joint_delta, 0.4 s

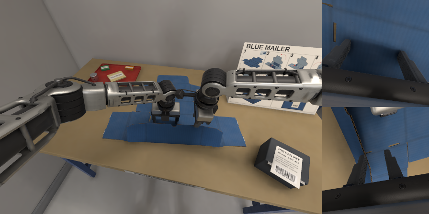R joints 81 40 -99 110 71 -76 -12, 421 -141 99, 14 -1 -99, 99 -9 14, 35. L joints 70 5 -98 69 69 -72 65, 476 -21 16, 11 -1 -99, -7 -100 0, 92. Torso joints 472. Base. Head 0 49. Camera 115 1 523, 66 0 -75, 0 -100 0

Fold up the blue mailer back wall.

R526519519491548475595515 L490497495487497512494500 T497 B500500500 E500500
